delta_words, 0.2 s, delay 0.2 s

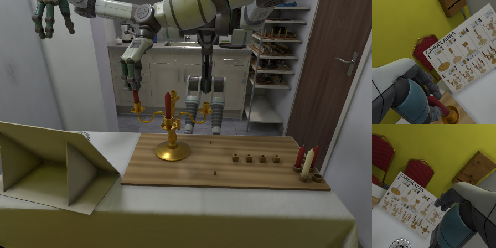R -469 81 900, 0 100 0, -16 0 -99, 119, tips 21 -14 152, 30 130 154, 6 130 155. L -189 259 821, 2 100 -3, 28 2 96, 12, tips 21 -40 152, 35 -74 155, 8 -70 153. Base. Camera 565, 1 46 89, 100 -1 0

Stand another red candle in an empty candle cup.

R right 0i500500500m500500500 L up 20 open 25t501511501i499488499m501485501 B500500500
